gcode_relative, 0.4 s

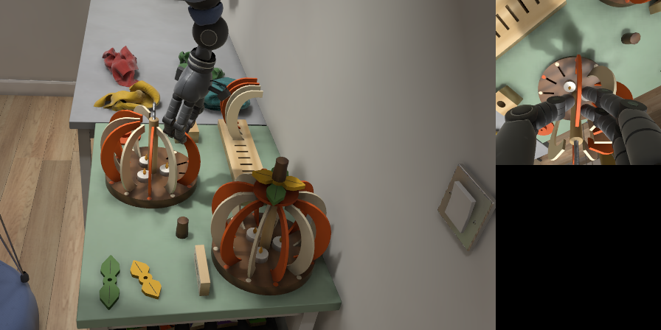R 703 -122 181, -17 6 -98, -58 -81 5, 9, tips 0 -17 176, 15 14 178, -15 14 178. Base. Camera 580 -1170 830, 23 79 -57, 97 -19 13

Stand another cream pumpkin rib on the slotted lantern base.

G91 G1 X-0.9 Y0.7 Z7.3 A0.0 B0.0 C0.0 S8.2
M100 (thumb) 0.0 0.9 0.1
M100 (index) 0.0 1.3 0.1
M100 (middle) 0.0 1.2 0.0
